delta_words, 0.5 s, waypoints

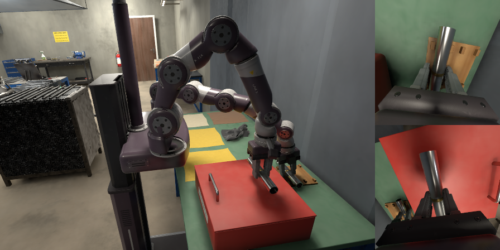R 238 460 613, 0 100 1, -99 0 -13, 30. L 435 605 805, 20 98 3, 98 -20 10, 40. Base. Camera 631, -2 40 92, 100 4 0

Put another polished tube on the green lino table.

R away 1 close 30 L down 3 away 1 tipaway 0 close 40 B500500500
